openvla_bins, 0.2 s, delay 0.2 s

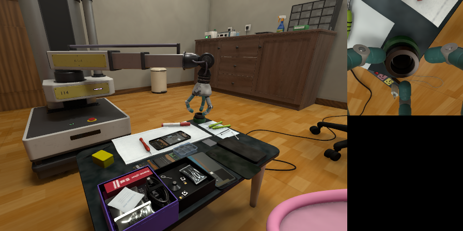R 126 -16 837, -9 94 34, -57 -33 75, 54, tips 0 -35 136, 30 17 136, -30 17 136. Camera 599, 0 -94 -35

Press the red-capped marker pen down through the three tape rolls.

109 128 113 128 122 143 75 128 128 128 127 128 127 130 127 128
